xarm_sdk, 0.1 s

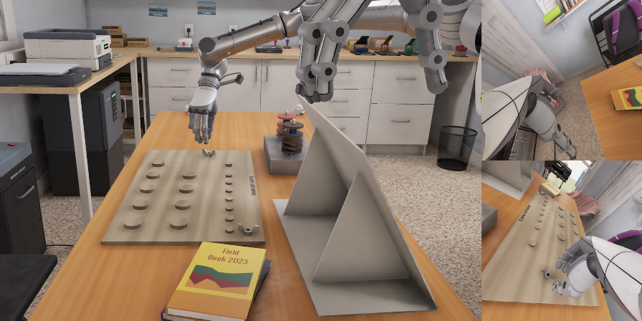R 597 -623 67, 0 0 -100, 57 82 0, 27, tips 15 29 134, 25 72 135, 7 73 135, -11 43 72. L 638 283 388, 0 0 -100, -100 0 0, 104, tips 9 10 133, 25 -112 135, 6 -113 135, -11 -113 131. Base. Camera 864 626 453, -27 -90 -34, -96 28 2
right.set_servo_cartesian([597.0, -622.9, 66.6, -179.9, 0.2, 145.0])
right.set_gripper_position(224)
right.move_thumb(14.9, 28.7, 134.3)
right.move_index(25.5, 71.9, 135.5)
right.move_middle(6.9, 72.5, 135.4)
right.move_ring(-10.7, 43.5, 71.8)
left.set_servo_cartesian([638.2, 283.4, 388.4, 179.9, 0.0, -90.0])
left.set_gripper_position(850)
left.move_thumb(8.8, 10.0, 133.1)
left.move_index(24.9, -112.4, 134.9)
left.move_middle(6.5, -112.6, 135.3)
left.move_ring(-11.3, -113.3, 131.3)
base.move(0.0, 0.0, 0.0)

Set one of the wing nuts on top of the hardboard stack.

right.set_servo_cartesian([596.1, -620.5, 62.1, -179.9, 0.2, 145.0])
right.set_gripper_position(219)
right.move_thumb(14.5, 29.7, 133.8)
right.move_index(25.5, 71.0, 135.4)
right.move_middle(6.9, 72.6, 135.0)
right.move_ring(-10.7, 42.7, 71.2)
left.set_servo_cartesian([638.2, 283.6, 388.4, 179.9, 0.1, -90.0])
base.move(0.1, 0.0, 0.0)
